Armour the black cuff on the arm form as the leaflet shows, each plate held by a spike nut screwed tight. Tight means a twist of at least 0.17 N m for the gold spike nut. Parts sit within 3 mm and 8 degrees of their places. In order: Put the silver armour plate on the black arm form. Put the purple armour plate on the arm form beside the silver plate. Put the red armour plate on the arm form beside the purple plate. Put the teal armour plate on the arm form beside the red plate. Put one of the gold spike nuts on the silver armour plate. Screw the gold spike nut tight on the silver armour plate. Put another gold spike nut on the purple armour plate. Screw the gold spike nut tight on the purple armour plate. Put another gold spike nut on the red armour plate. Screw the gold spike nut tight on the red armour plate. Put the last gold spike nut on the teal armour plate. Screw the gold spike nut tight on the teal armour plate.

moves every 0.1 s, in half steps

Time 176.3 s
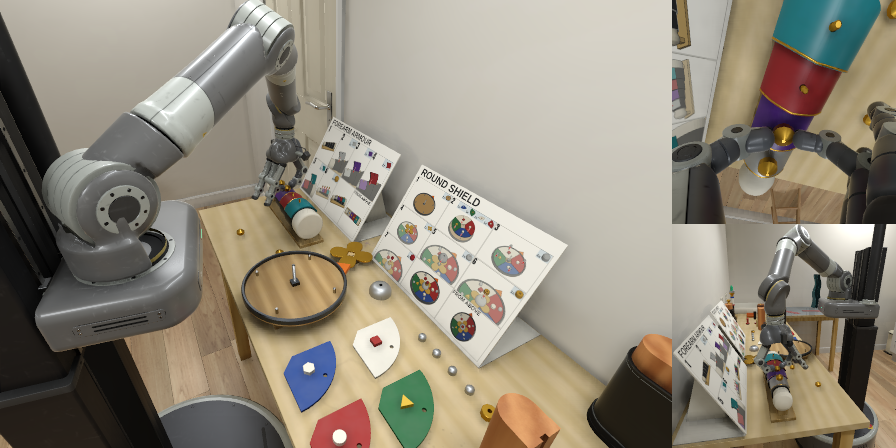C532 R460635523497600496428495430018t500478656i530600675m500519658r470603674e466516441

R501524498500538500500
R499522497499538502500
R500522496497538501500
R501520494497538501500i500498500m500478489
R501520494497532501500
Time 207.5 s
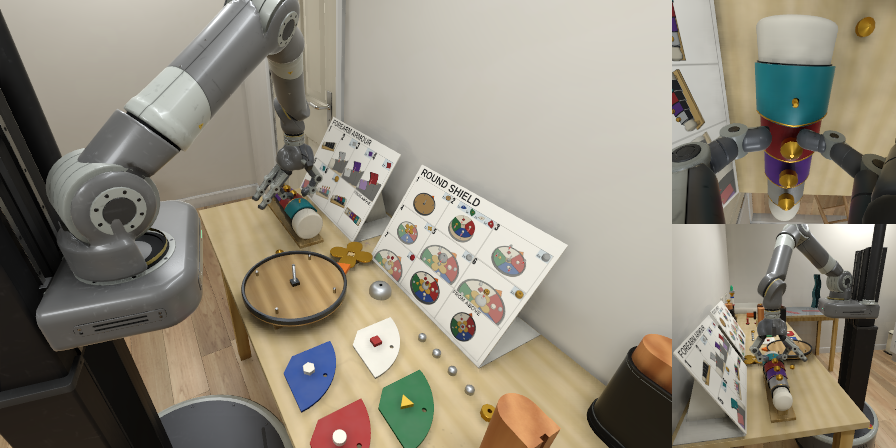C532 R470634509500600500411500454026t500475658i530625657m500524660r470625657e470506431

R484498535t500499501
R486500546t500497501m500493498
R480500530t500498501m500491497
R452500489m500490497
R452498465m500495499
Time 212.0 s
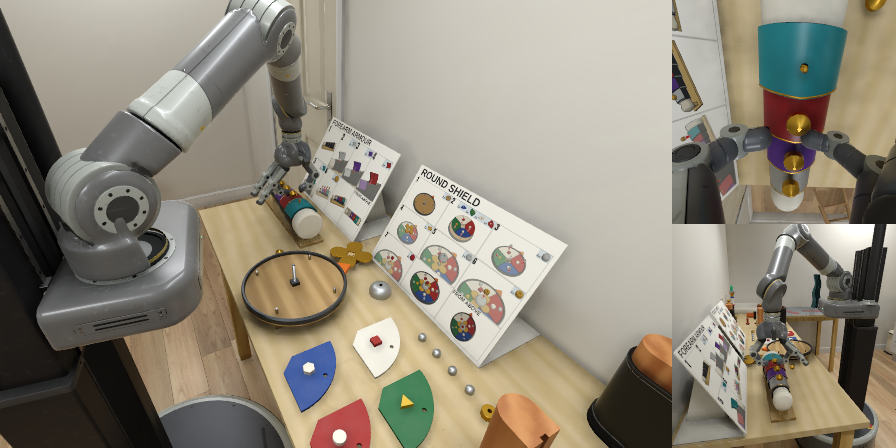C532 R468634517500600500411500454030t500475657i530625657m500528661r470625657e467509435

R452498465
R489498466m500500499
R515504463m500502500
R517504448t500505498
R525502459t500508497
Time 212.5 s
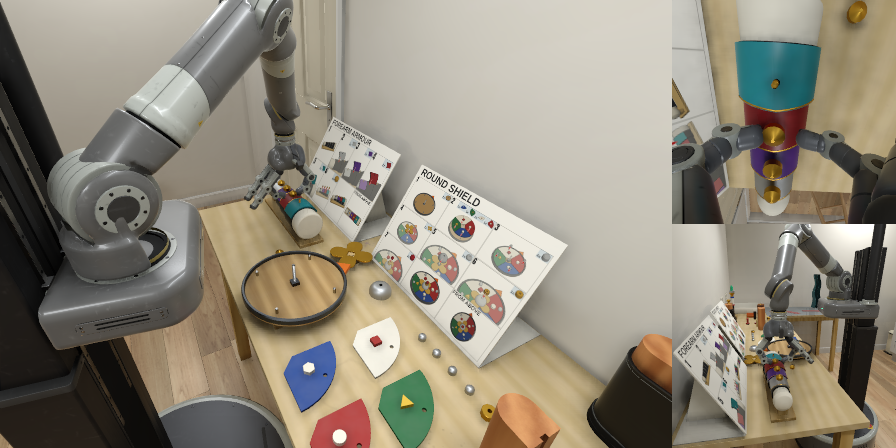C532 R464634509501600500411501454033t500466660i530625657m500523660r470625657e467504431

R547502499t500511496
R547502532t500508497
R511502534t500501499
R481498522500494500500t500499501
R470500513498484504500t500498501m500494499
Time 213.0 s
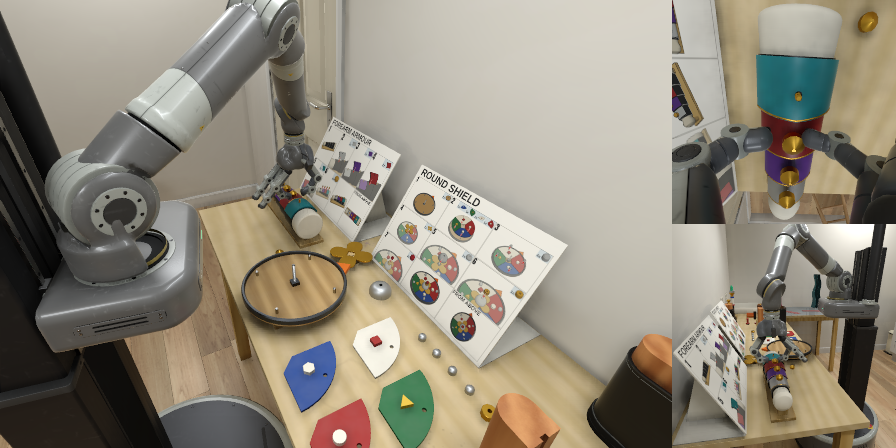C532 R469634511499600499412499452030t500476657i530625657m500529661r470625657e469507432

R479500502496474505500m500493498
R494498495499468502500
R499498497500466500500m500499500
R498500499500464500500m500501500
R500500500500464500500
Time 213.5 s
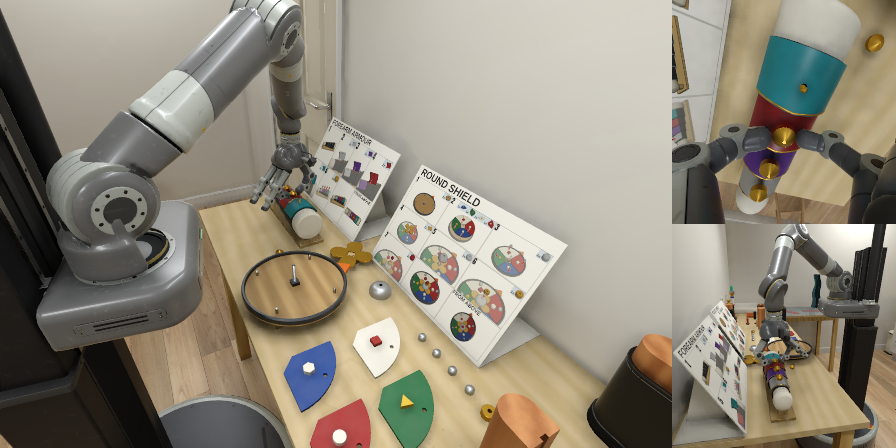C532 R466634511498600497428497431025t500475658i530625657m500523660r470625657e470509432

R501500498500466500500
R500500500500474500500
R500500500500488500500
hold
hold
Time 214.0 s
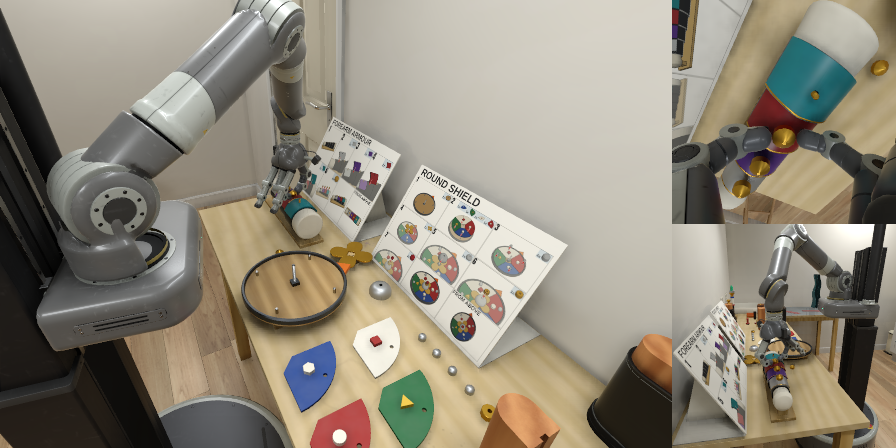C532 R466634511499600497446497416026t500474658i530625657m500524660r470625657e471509432

hold
R500498500
R499494497
hold
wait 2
Rt500504500m500496500
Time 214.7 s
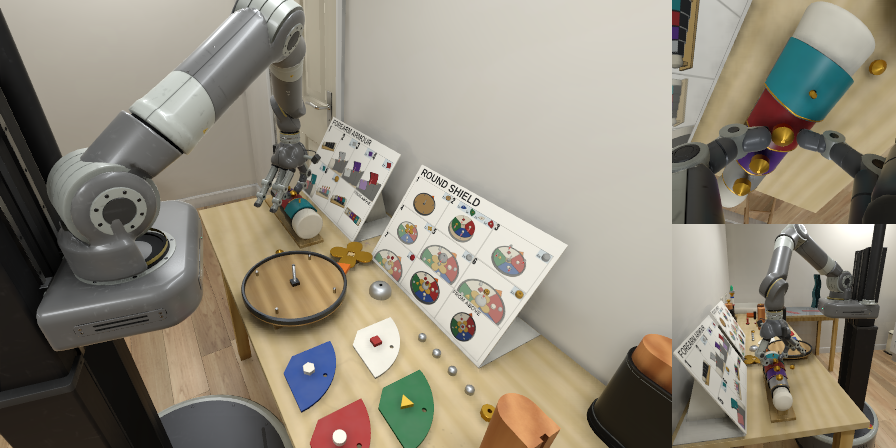C532 R466634511499600497445497416026t500474658i530625657m500524660r470625657e471509431

Rt500505500m500495500
R500500500t500500501
Rt500499500m500499500
Rt500504497i500497503m500492496r500497503
Rt500511494i500493506m500484491r500493506
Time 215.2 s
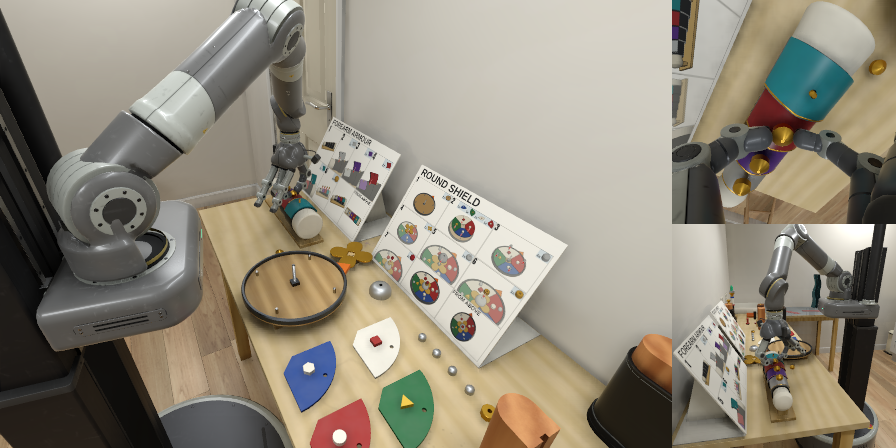C532 R466634511499600497445497416020t500476658i530623658m500519659r470624658e471509432

Rt500515492i500493506m500479488r500493506
Ri500492506r500492506
Ri500492506m500480489r500492506
Ri500492506r500492506
Ri500492505r500492505
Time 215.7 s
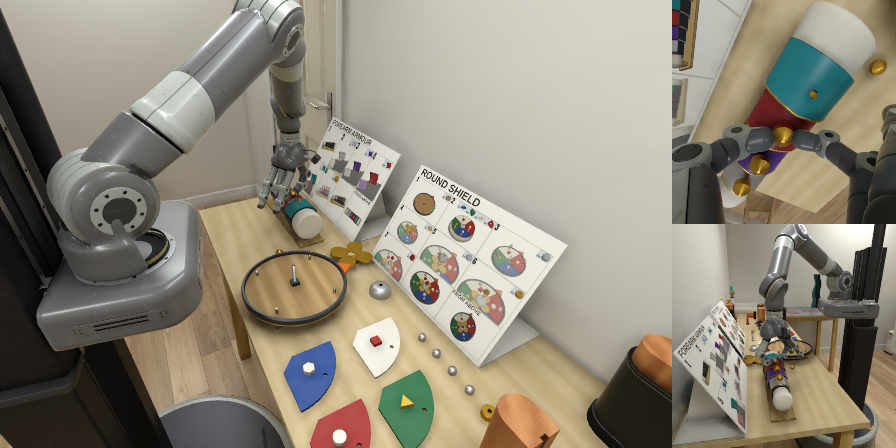C532 R466634511499600497446497416018t500478657i530612667m500519659r470612667e471509432

Ri500492505r500492505
R500502500500508500500i500493504r500492505
R500504500500516500500i500492504r500492505
R500508500500526500500
R500510500500536500500t500513494i500494503m500479489r500497501
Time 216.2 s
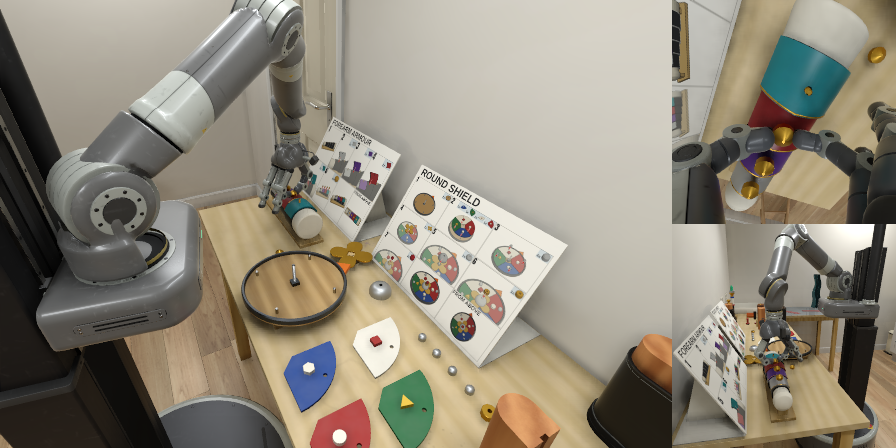C532 R466634511498600497434497425018t500478656i530600674m500519659r470600674e471509432

R500510500500542500500i500494503r500499500
R501510498500542500500r500499500
R498510499500542500500r500497501
R500510500500542500500
R502510496499542502500r500496501
